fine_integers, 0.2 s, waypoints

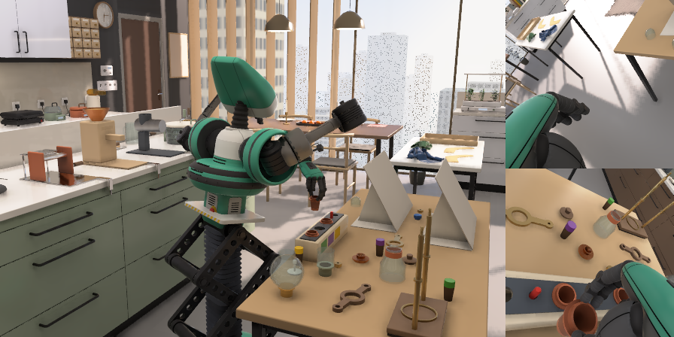R 320 -128 955, 0 0 -100, -6 -100 0, 34, tips 15 22 124, 23 69 125, 6 72 126, -10 43 56, -22 42 51. L 415 456 1175, 0 0 -100, -100 0 0, 96, tips 15 12 123, 21 -106 124, 4 -106 125, -13 -107 122, -28 -104 102. Base. Camera -929 -1515 1470, 55 81 -21, 82 -57 0
32025,-12765,95490,-31366,885,-38,3359,1537,2191,12431,2346,6906,12547,595,7194,12595,-972,4344,5642,-2157,4229,5123,41545,45575,117538,22209,-22199,-18,9600,1504,1198,12309,2111,-10566,12424,398,-10619,12530,-1255,-10691,12154,-2814,-10437,10222,0,0,0

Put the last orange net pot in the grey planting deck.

29137,-17233,95553,-31263,3572,31,1863,1669,3864,12092,2272,6286,12416,586,6034,12177,-991,4284,5694,-2106,4180,5161,41512,45566,117547,22214,-22204,-25,9600,1504,1198,12309,2111,-10564,12424,398,-10618,12530,-1256,-10691,12154,-2815,-10437,10222,0,1,0
